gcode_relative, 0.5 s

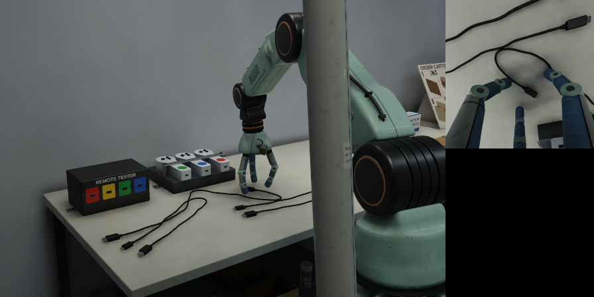R 541 -185 34, -11 -8 -99, 80 58 -14, 74, tips 0 -24 149, 48 28 152, -48 28 152. Base. Camera -467 661 525, 78 -56 -29, -58 -82 1

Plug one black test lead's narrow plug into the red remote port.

G91 G1 X0.0 Y0.0 Z0.0 A0.0 B0.0 C0.0 S142.1
M100 (thumb) 0.0 -15.9 -4.6
M100 (index) 3.8 2.2 -1.8
M100 (middle) -4.4 2.1 -1.8
